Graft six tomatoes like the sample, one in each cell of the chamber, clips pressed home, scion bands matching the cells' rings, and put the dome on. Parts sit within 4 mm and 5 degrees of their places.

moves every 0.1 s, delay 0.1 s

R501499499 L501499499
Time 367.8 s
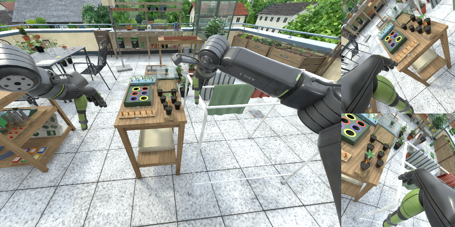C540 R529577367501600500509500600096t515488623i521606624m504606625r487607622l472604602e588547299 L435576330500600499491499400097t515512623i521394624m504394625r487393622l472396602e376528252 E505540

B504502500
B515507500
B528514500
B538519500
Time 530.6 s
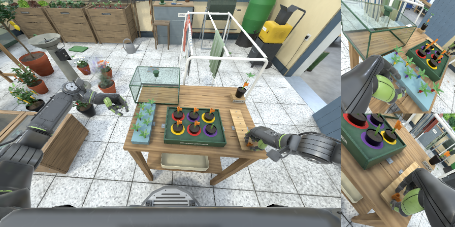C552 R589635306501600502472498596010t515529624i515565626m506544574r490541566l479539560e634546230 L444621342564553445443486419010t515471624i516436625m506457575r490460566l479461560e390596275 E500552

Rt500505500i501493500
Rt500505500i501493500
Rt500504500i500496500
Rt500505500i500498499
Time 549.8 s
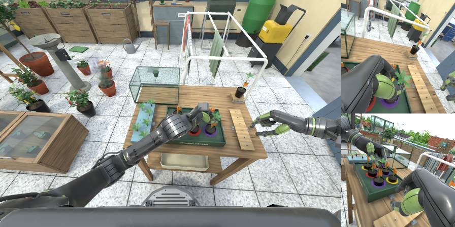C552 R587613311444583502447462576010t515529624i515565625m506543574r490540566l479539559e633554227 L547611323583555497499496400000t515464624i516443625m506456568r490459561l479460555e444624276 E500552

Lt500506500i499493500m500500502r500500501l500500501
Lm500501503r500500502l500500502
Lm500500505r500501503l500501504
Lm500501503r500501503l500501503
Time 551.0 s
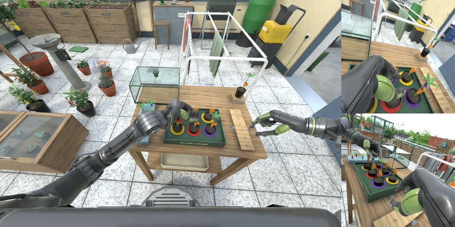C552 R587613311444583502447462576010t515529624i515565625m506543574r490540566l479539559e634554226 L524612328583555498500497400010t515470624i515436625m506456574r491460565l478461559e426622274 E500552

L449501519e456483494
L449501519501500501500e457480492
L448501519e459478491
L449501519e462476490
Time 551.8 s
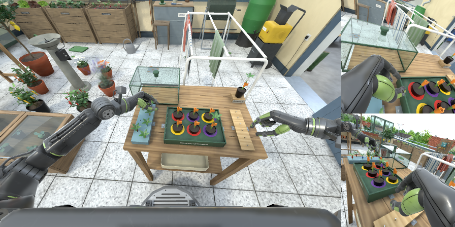C552 R587614311444583502447462576010t515529624i515565625m506543574r490540566l479539559e634554227 L481614346583556499500498400010t515470624i515436625m506456574r491460565l478461559e391604267 E500552

L449503519
L449505519
L456515516
L469530511
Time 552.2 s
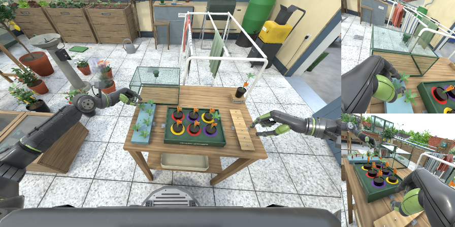C552 R587614311444583502447462576010t515529624i515565625m506543574r490540566l479539559e634554227 L459616355582557500500499400010t515470624i515436625m506456574r491460565l478461559e383596264 E500552

L483538505
L493532502
L499520500
L500508499
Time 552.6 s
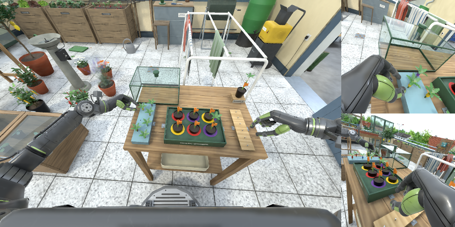C552 R587614311444583502447462576010t515529624i515565625m506543574r490540566l479539559e634554227 L453631357582557499500499400010t515470624i515436625m506456574r491460565l478461559e386601262 E500552

hold
hold
Le502505498
Le509515496
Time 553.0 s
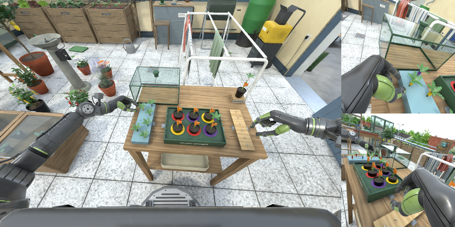C552 R587614311444583502447462576010t515529624i515565625m506543574r490540566l479539559e634554227 L453632357582557499500499400010t515470624i515436625m506456574r491460565l478461559e386602262 E500552

Le516523494
L500499499501500500500e521525494
Le524525495
Le526524497
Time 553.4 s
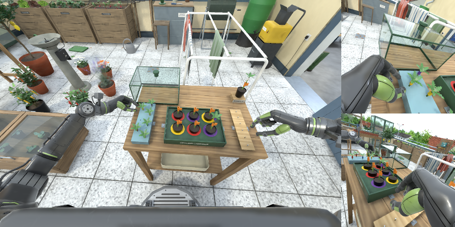C552 R587613311444583502447462576010t515529624i515565625m506543574r490540566l479539559e634554226 L453631357582557500500500400010t515470624i515436625m506456574r491460565l478461559e392610260 E500552

Le529524498
L499499499e531522500
Le533520502
Le534518503
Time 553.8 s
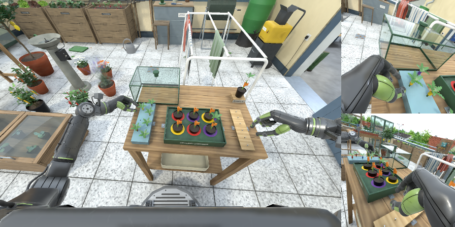C552 R587613311444583502447462576010t515529624i515565625m506543574r490540566l479539559e634554226 L453631357582557500500500400010t515470624i515436625m506456574r491460565l478461559e405620259 E500552

L499500500500499500500e530514504
Le517507503
L499499499
hold
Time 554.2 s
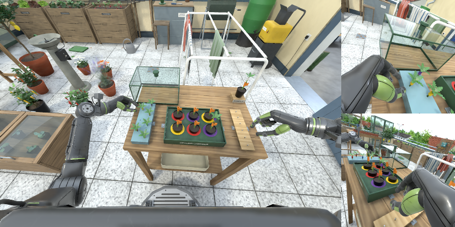C552 R587613311444583502447462576010t515529624i515565625m506543574r490540566l479539559e634554226 L453632357582557500501500400010t515470624i515436625m506456574r491460565l478461559e416626260 E500552

hold
hold
L506500498500501500500
L513500497
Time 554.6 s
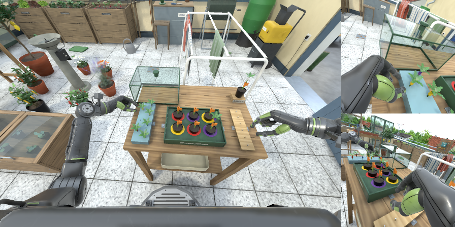C552 R587613311444583502447462576010t515529624i515565625m506543574r490540566l479539559e634554226 L453632357582557500500500400010t515470624i515436625m506456574r491460565l478461559e416626260 E500552

L515500498499501500500
L514500499
L513499499500500500500
L511499499
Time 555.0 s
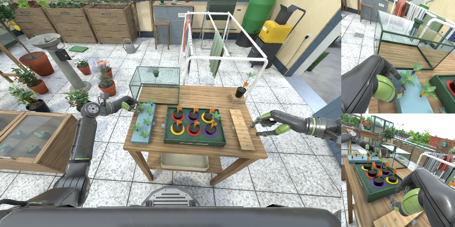C552 R587613311444583502447462576010t515529624i515565625m506543574r490540566l479539559e634554226 L460632356582557499499499400010t515470624i515436625m506456574r491460565l478461559e418626260 E500552

L505499499
hold
hold
hold
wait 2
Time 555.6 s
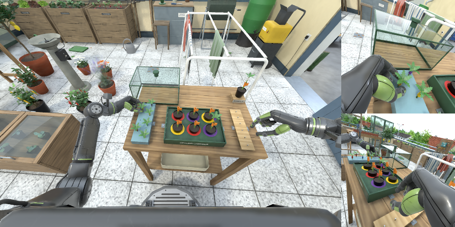C552 R587613311444583502447462576010t515529624i515565625m506543574r490540566l479539559e634554226 L462632356582557499499499400010t515470624i515436625m506456574r491460565l478461559e420627260 E500552

L498500499
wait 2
L499499499
Lt500495500i500504500
hold
Lt500495500i500505500
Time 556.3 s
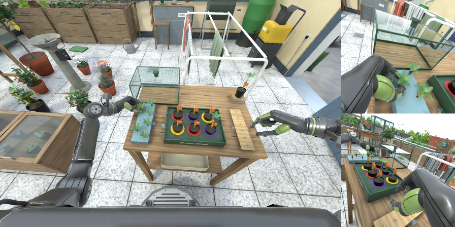C552 R587613311444583502447462576010t515529624i515565625m506543574r490540566l479539559e634554226 L462632356582557499499499400009t515470624i515436625m506456574r491460565l478461559e420627260 E500552

Lt500495500i500505500
Lt500495500i500505500
Lt500495500i500505500
Lt500498499i500502499
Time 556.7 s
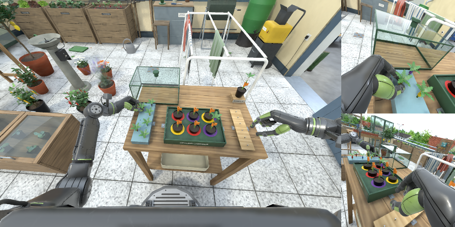C552 R587613311444583502447462576010t515529624i515565625m506543574r490540566l479539559e634554226 L462632356582557499499499400000t515464625i516442626m506456574r491460565l478461559e420627260 E500552

Lt501494498i501506498m500500498r500500499l501500499
L499498499m500500497r500500497l501500497
L499489499t501493498i501507498
L499480499m500500497r500500497
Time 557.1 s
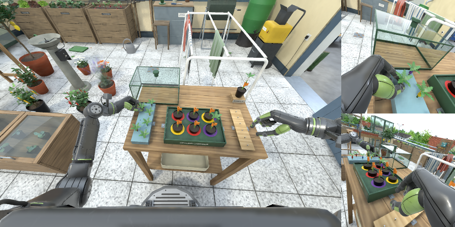C552 R587613311444583502447462576010t515529624i515565625m506543574r490540566l479539559e634554226 L462632356582557499499499400000t515463624i516443626m506456572r491460564l479461558e419627260 E500552

L499477499m500500497r499500497l500500498
L500478499m500500497
L502477499
L507475498m500500497r500499499l500499499
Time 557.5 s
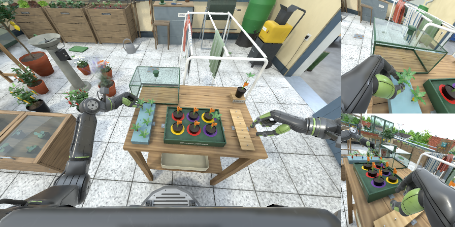C552 R587613311444583502447462576010t515529624i515565625m506543574r490540566l479539559e634554226 L462623356582557499499499400000t515463625i516443626m507456569r490460561l479461555e418625262 E500552

L522478496
L538483493
L547486491r500499499l500499499
L548488491500500499500e528506505
